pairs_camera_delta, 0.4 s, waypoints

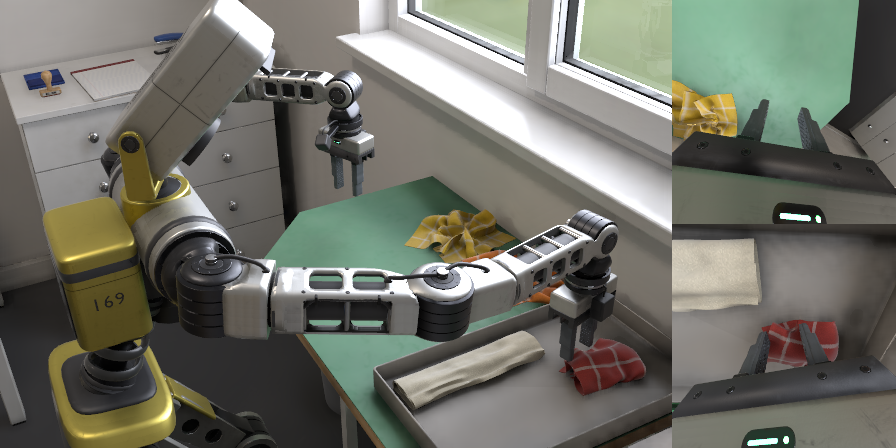R 389 195 1280, 5 86 50, 76 -36 54, 42. L 25 -78 1628, 5 86 50, -72 -32 62, 42. Base. Camera 875, -5 -86 -50

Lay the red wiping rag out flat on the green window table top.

R: position x=+1 y=+20 z=+12 rotation rx=-0.1 ry=-0.1 rz=-0.1 | L: position x=+0 y=+0 z=+0 | base forward=+0 left=+0 turn_left=+0.0
